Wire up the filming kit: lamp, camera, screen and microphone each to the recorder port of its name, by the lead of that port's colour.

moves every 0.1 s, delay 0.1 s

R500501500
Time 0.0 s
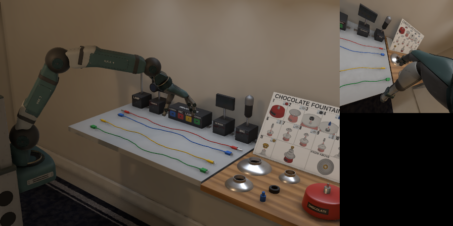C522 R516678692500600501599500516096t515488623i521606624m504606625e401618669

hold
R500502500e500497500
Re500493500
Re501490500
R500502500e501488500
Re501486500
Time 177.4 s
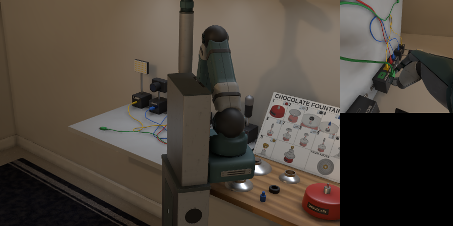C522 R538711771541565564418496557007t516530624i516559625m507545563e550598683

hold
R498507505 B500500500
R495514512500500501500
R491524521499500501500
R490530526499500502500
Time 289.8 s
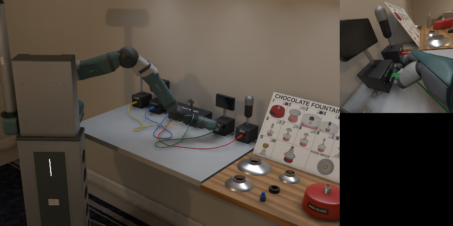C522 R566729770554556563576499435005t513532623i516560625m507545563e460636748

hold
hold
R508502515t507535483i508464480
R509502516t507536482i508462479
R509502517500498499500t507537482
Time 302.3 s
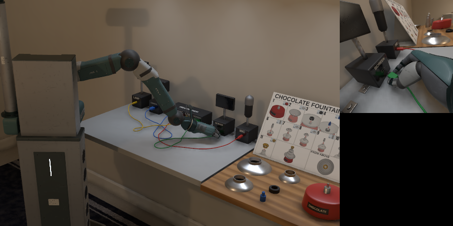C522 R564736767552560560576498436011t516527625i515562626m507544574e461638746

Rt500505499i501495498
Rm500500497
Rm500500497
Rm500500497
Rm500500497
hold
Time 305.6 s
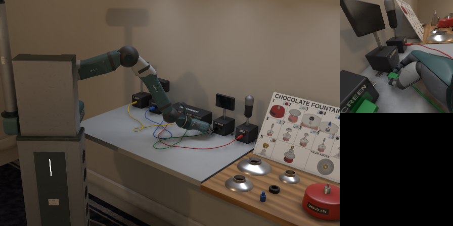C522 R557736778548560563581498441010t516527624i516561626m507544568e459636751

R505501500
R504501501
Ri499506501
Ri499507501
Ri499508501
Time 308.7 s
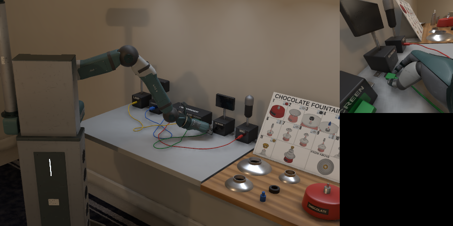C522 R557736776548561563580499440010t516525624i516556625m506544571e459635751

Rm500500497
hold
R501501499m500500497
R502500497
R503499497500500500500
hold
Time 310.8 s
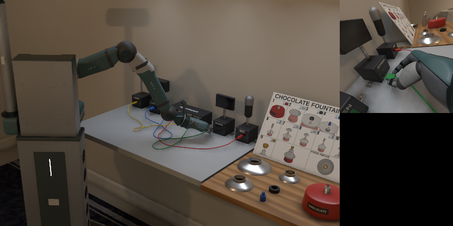C522 R557730766554557562574503433010t515526624i516556626m506545563e458629746

R510500496
hold
hold
R500501500
hold
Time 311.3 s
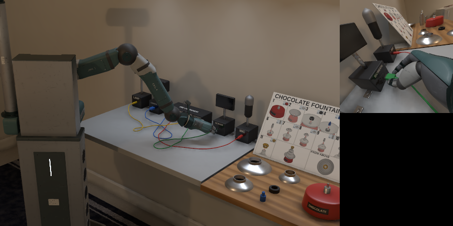C522 R561729764556554562572504431010t515526624i516556626m506545563e459631745

R501501500t501509498i501491497
R503502501498499498500t501510498
R504502502497498497500
R504503503497498498500
R503501502498499498500
hold
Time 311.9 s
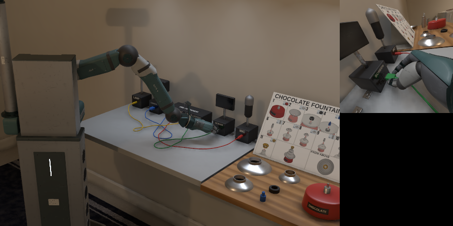C522 R563730765556555562574500433010t515526624i516556626m506545563e459633745

hold
hold
R501501502
R503501504500499500500
R504501505
R503501504
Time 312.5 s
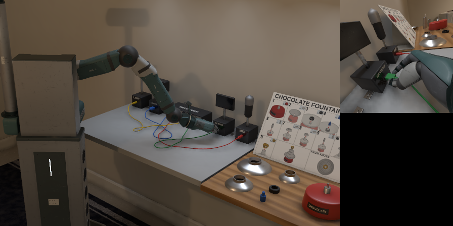C522 R564729766556555562574499433010t515526624i516556626m506545563e460634746

R503500503t502511497i502490496
Rt502513496i502488495
R502501502t503515496i503486495
Rt503517495i503484494
Rt504522493i504479491
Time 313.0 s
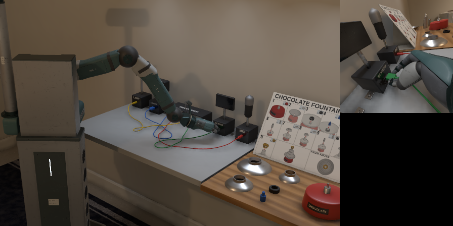C522 R564729766556555562575499433009t515527624i517556626m506545563e460634746

R503502504t504526491i504474487
R504502505500499500500t504528491i505473487
R505502507
R506503508
hold
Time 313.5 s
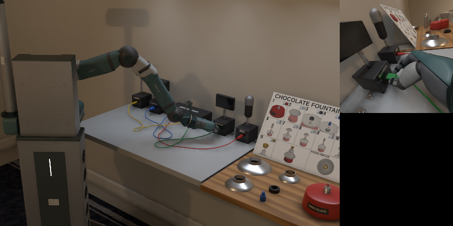C522 R565729767556555562575499434008t513528624i517556626m506545563e460635746

R505503506t504526491i505471486
hold
hold
hold
hold
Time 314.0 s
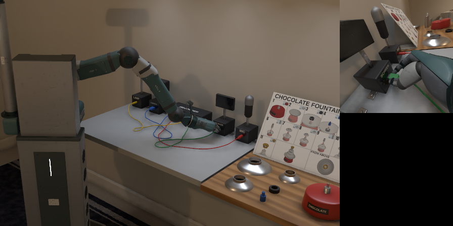C522 R566730768556555563575499434007t513529624i516557626m506545563e460635747

hold
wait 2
R502501504
R502501505
hold
R502502504
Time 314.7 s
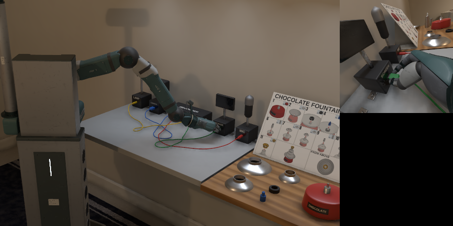C522 R566729768555555563575499434007t513529624i516557626m506545563e460635747

hold
hold
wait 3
R501502501t504523492i505472487
R501502500t504519494i504476489
Rt504517495i504479491
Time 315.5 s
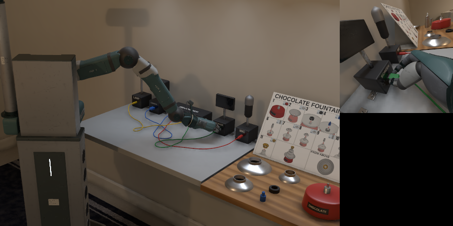C522 R566729768555555563575499434008t513528624i516557626m506545563e460636747

R501501501t503515496i503481492
Rt502514496i503482493
Rt502513497i503483494
Rt502515496i503482493
R502501502t503520494i504477490
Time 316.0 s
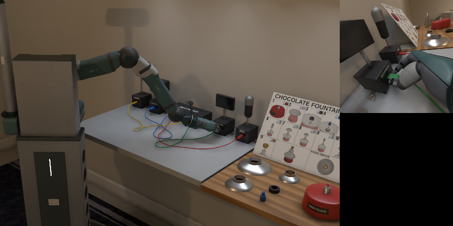C522 R566729768555555563575499434008t513527624i516557626m506545563e460635747

R503500503t503521494
Ri503476489
hold
R502501503
hold
Rt503516496i501482493
R502500502t501505499i500494498
R501500502t500499500i500501500
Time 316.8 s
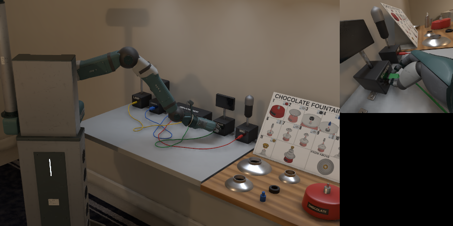C522 R566729768555555563575500434008t513528624i519557626m506545563e460635747

Rt500497500i500503500
R501501501t500495500i500504500
Rt502488500i499516499m500499505
Rt502493501i498514499m500499506
Rt502499500i498509499m500500506
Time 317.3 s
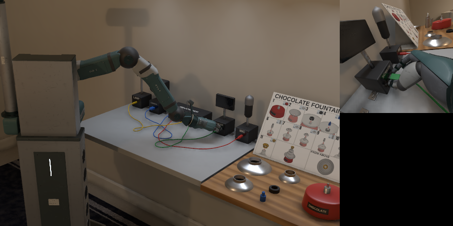C522 R566729769555555563575499434018t513522624i518564626m506545564e460635747

Rt501503500i498501499m500500506
R500501499i499499500m500500505
Rm500499504
Rm500500502
Rm500500501
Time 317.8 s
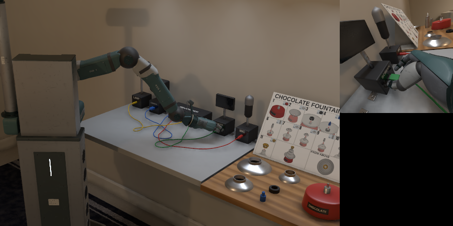C522 R566729768556555563575499434022t515521624i516573626m506544574e460635747

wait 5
R499501500
R497501498499500501500i499500500
R495502495498500502500
R493502494498500502500
R493502494498500502500
R493502494498500502500
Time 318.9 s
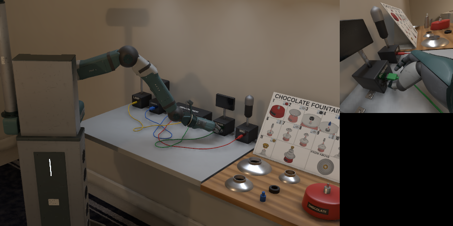C522 R564729767554557562575499434022t515521624i515573626m506544574e460634746

R493502494497500502500
R493502495497499502500
R494502496
R497502498499500501500
R499501499
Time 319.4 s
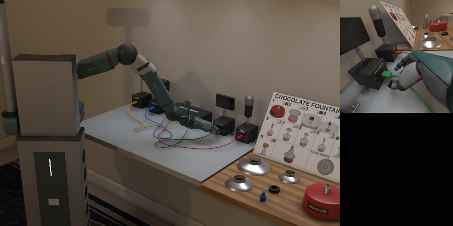C522 R561730764552561559576499435022t515521624i515573626m506544574e459631745

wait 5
R500501501
hold
hold
hold
R500503500t500504500i500494500
R501504501
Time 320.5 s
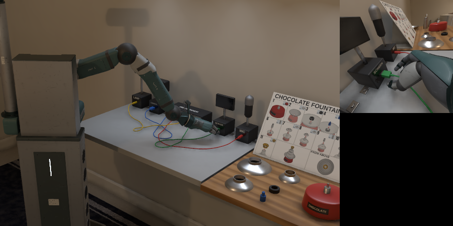C522 R561730764552562559576499435022t515521624i515573626m506544574e458631745

Rt500504500i500494500
Rt500504500i500494500
Ri500494500
Rt500503500i501494500
Rt500504500i501494500
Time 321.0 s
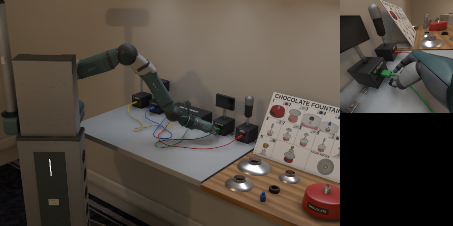C522 R561731764552562559576499435011t515527624i515563626m506544574e459632745

Rt500504500i501494500
Rt500504500i501494500
Rt500504500i501494499
Rt500504500i501494499
Rt500504500i500499500
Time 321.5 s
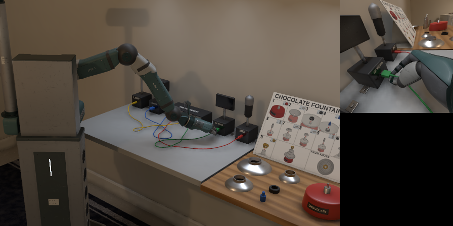C522 R561731764552562559576499435001t515533624i517554626m506544574e459632745

R500501500t499504500
Rt500502499i500497499
Rt501504498i501492497m500500498
Ri501493498m500500497
Rt500505499m500500497
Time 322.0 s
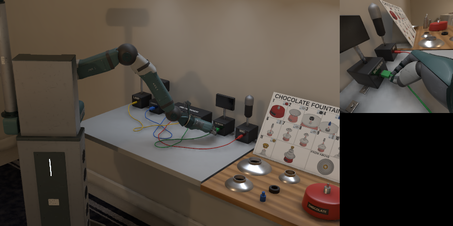C522 R561731764552562559576499435000t515534624i517552625m506544573e459632745

Rm500500497
Rm500500497
Rm500500497
R501500501t500508498i501492497m500500497
R504499502i501491497m500500497
R505499502500500500500t501509498m500500497
R504499502t502510497i502489496m500500497
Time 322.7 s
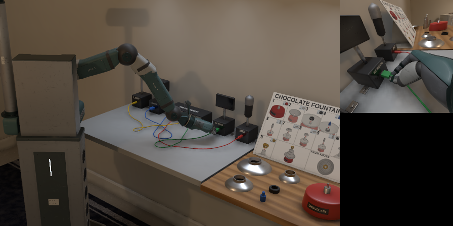C522 R561731764552562559576499435000t514535624i517552625m506544566e459632745

Rt502512496i502487495m500501498
Rt503514495i503485494m500501498
Rt503515495i503484493
R503500503t503516494i503482492
R504499506500499500500
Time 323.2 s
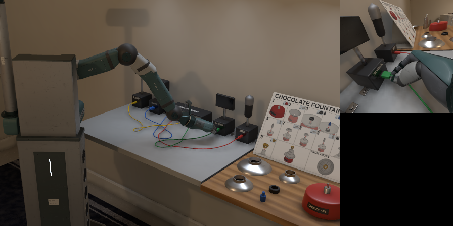C522 R562730764552562559576499435000t514536624i519552626m506545563e459632745

R504499507t502516494
hold
hold
R503501506
hold
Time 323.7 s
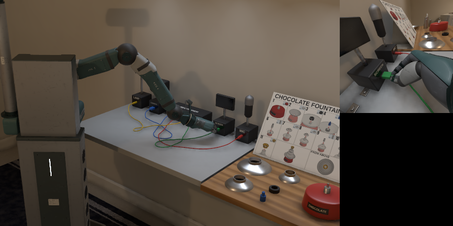C522 R562730764551562559576500435000t513537623i517553626m506545563e459631745

R503501507t504520493i504477490
R504502509t504521492i504476489
R504503510500499499500
Rt505520492i505475488
hold
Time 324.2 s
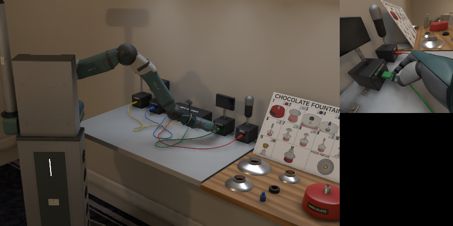C522 R562730764551562560576500435000t512538623i516553626m506545563e459632745

hold
R505502510500499500500t506525489i506470485
R505501512t506526488i506469484
R505501513
hold
R504502509500499499500
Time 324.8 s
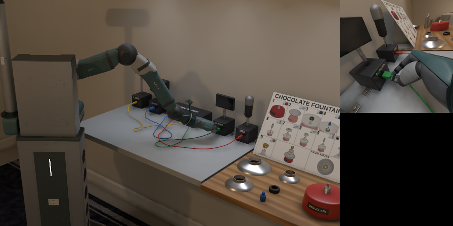C522 R563729765551562560576500435000t512539623i516553626m506545563e459632746

hold
hold
R505503510t506524490i506471486
Rt505518494i505476490
R501503506t504514495i503480492
R497502501500500500500t504512497i503483494
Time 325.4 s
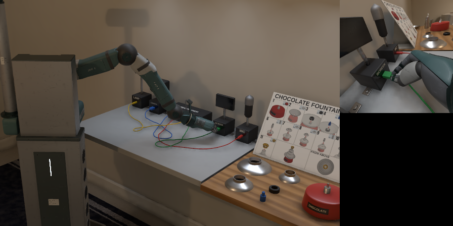C522 R562729766551562560576500435000t512538623i516553626m506545563e459632746

R497503501t503510497i502486495
R498502502t502509497i500487495
Rt502509497i501489496
R499503502t502508498
Rt502509498
